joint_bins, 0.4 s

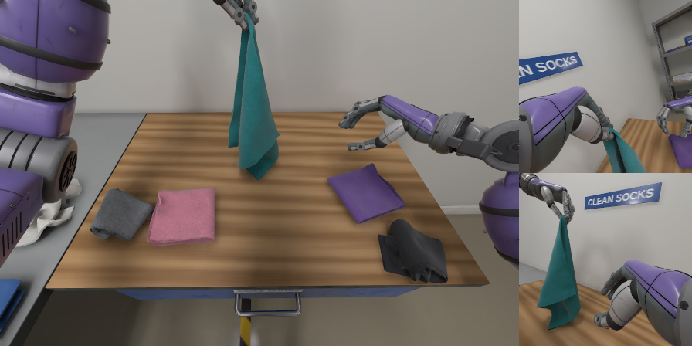R joints 40 43 5 120 76 -56 10, 515 -189 979, 24 62 -75, 86 21 46, 34, tips 15 22 125, 21 71 126, 4 72 125, -12 72 122. L joints 99 23 -26 95 74 -81 9, 579 19 1163, 11 -47 -88, -65 63 -42, 0, tips 15 -40 125, 21 -53 126, 5 -50 125, -13 -47 121. Torso joints 380. Base. Head 0 50. Camera 179 0 1255, 64 0 -77, 0 -100 0

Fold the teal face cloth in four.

126 121 128 126 125 129 152 91 128 128 128 128 128 128 128 128 128 128 128 128 133 123 131 103 151 122 94 0 128 128 128 128 128 128 128 128 128 128 128 128 128 128 128 128 128 128
